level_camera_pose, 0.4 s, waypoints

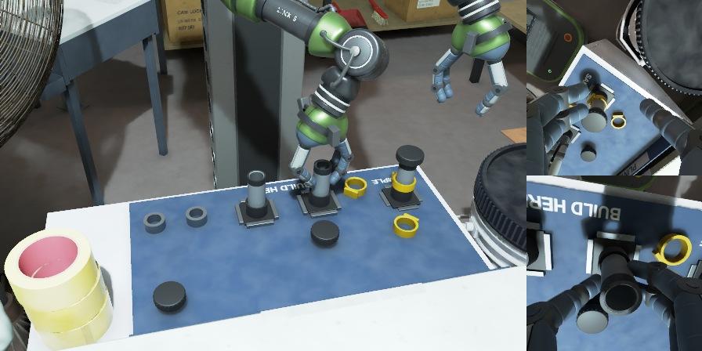R 106 589 730, 6 100 4, 90 -7 43, 21, tips 0 -18 142, 12 21 146, -12 19 146. L 353 464 794, -1 100 0, 69 0 -72, 52, tips 0 35 146, 12 -34 147, -12 -34 147. Base. Camera 663, 0 63 78, 100 0 0
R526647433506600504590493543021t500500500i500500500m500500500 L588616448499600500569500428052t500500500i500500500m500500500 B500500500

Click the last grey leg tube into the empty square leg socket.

R527648432506600505590492543007t500504499i500497499m500497499 L588616448500600500569500428052
